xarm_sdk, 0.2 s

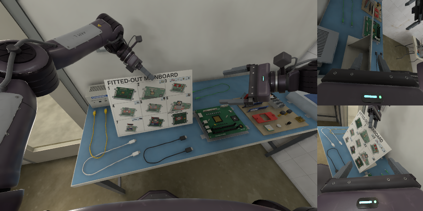R 464 -262 309, 48 70 -53, 87 -30 40, 110. L 613 13 254, -26 -72 -65, -86 -13 49, 45. Base. Head -2 49. Camera 134 -5 595, 66 -3 -75, -4 -100 0
right.set_servo_cartesian([464.3, -261.8, 308.9, 142.7, -48.3, 100.8])
right.set_gripper_position(850)
left.set_servo_cartesian([613.3, 12.5, 254.0, 142.6, -35.6, -57.1])
left.set_gripper_position(344)
base.move(0.0, 0.0, 0.0)
head.move(-2.3, 48.7)

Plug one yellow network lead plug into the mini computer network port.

right.set_servo_cartesian([464.4, -262.1, 308.8, 142.8, -48.3, 100.7])
left.set_servo_cartesian([613.7, 12.5, 253.4, 142.6, -35.6, -57.1])
left.set_gripper_position(35)
base.move(-0.1, 0.0, 0.0)
